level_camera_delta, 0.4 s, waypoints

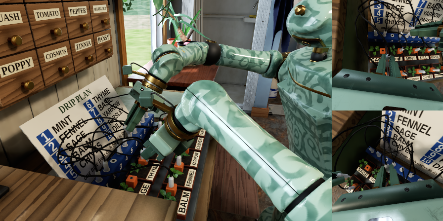R -106 329 577, -52 80 -31, -49 1 87, 12. L -42 327 449, -52 76 38, 50 -9 86, 11. Base. Camera 463, 0 44 90, 100 1 0

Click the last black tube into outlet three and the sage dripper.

R491529484494500510489 L487532496495500510489 B500500500
